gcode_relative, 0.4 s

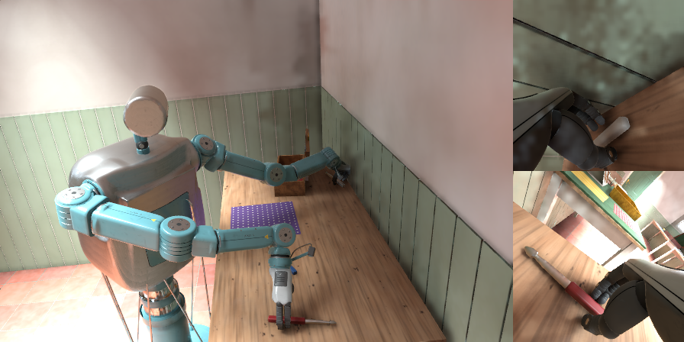R 592 -9 14, 0 0 -100, 45 -89 0, 28, tips 15 26 124, 21 67 125, 4 70 125. L 338 846 18, -35 23 -91, -31 -94 -12, 39, tips 15 -21 124, 21 -74 126, 4 -74 125. Base. Camera 1068 -662 796, -58 72 -39, 80 60 -9

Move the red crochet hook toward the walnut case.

T1 G91 G1 X0.3 Y-0.2 Z3.8 A0.0 B0.0 C0.0 S19.9
T1 M100 (thumb) -0.1 5.7 -0.3
T1 M100 (index) -0.1 -7.2 -0.4
T1 M100 (middle) 0.0 -6.1 -0.3
T2 G91 G1 X0.0 Y0.0 Z0.0 A0.0 B0.0 C0.0 S29.5
T2 M100 (thumb) 0.5 -5.0 -0.4
T2 M100 (index) 0.0 5.6 0.1
T2 M100 (middle) 0.0 5.5 -0.2
